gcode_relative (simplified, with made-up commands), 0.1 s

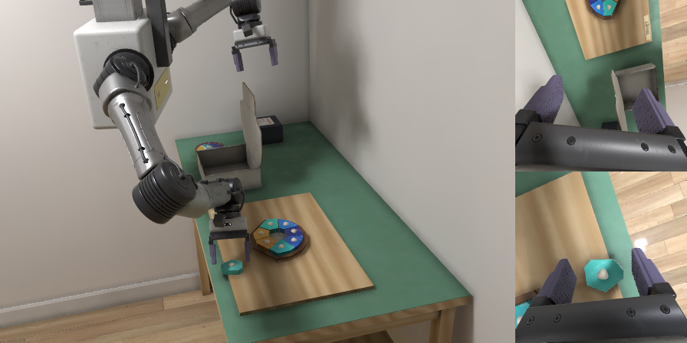R 291 -375 56, 5 -57 -82, -100 -9 0, 75. L 369 10 456, 13 -24 -96, -96 20 -18, 94. Base. Camera 437 -1509 877, -5 89 -45, 100 3 -5

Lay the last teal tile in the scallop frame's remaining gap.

T1 G91 G1 X0.2 Y0.0 Z-3.2 A0.0 B0.0 C0.0 S67.4
